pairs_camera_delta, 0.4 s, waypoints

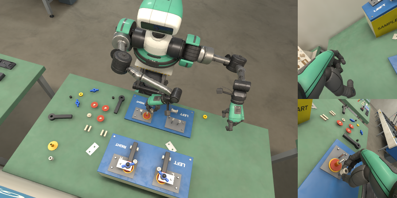R 19 65 1049, -9 52 85, -96 -28 7, 9, tips 15 33 124, 25 58 125, 6 56 125, -10 43 56, -22 42 51. L 406 126 924, -9 52 85, 0 -85 53, 31, tips 16 -15 108, 16 -79 108, 7 -44 74, -10 -40 66, -22 -39 60. Base. Camera 990, 8 -52 -85

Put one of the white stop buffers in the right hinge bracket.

R: position x=+2 y=+0 z=+5 rotation rx=+0.1 ry=-1.5 rz=+1.0 grip=-9 thumb thumb_x=+2 thumb_y=+9 thumb_z=-3 index index_x=-2 index_y=-6 index_z=-2 middle middle_x=+0 middle_y=-2 middle_z=-1 ring ring_x=+0 ring_y=-1 ring_z=+0 little little_x=+0 little_y=+0 little_z=+0 | L: position x=+0 y=+0 z=+0 grip=-1 thumb thumb_x=+0 thumb_y=+0 thumb_z=+0 index index_x=+0 index_y=+0 index_z=+0 middle middle_x=+0 middle_y=+0 middle_z=+0 ring ring_x=+0 ring_y=+0 ring_z=-1 little little_x=+0 little_y=+0 little_z=+0
